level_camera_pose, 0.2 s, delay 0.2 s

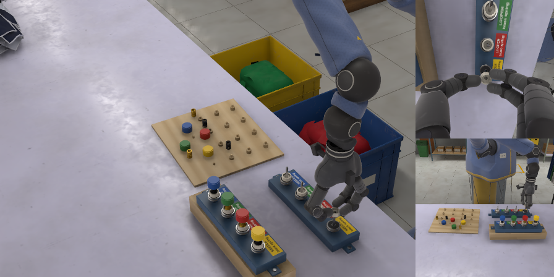R 242 1140 1142, 1 100 0, 87 -1 49, 12, tips 0 -18 158, 15 18 160, -15 15 160. Base. Camera 2124, -3 62 78, 100 4 0
R561785535501600500587499549012t500500500i500500500m500500500 B500500500

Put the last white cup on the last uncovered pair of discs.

R560792535501600500587500549009t500501499i500499500m500499500
